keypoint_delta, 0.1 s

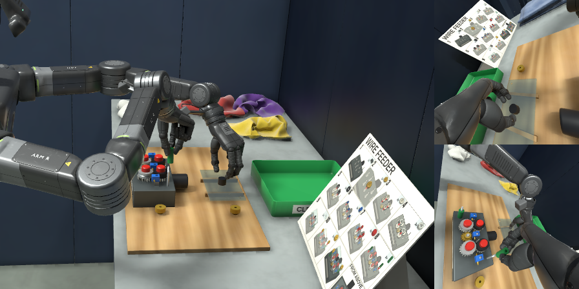R -74 593 1409, 0 100 0, 55 0 84, 6, tips 15 35 124, 24 56 126, 6 56 125, -10 42 56, -22 42 51. L 71 693 1516, 0 100 0, -74 0 68, 34, tips 15 -23 125, 24 -71 125, 6 -71 125, -10 -40 66, -21 -39 59. Base. Camera 762, 3 38 93, 100 -8 0

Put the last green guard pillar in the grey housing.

R498503501504501506497501496t502514496i498491497m500494498r500502499l500500500 L500500500497500502503500496t500500500i500500500m500501500r500500499l500500500 B500500500
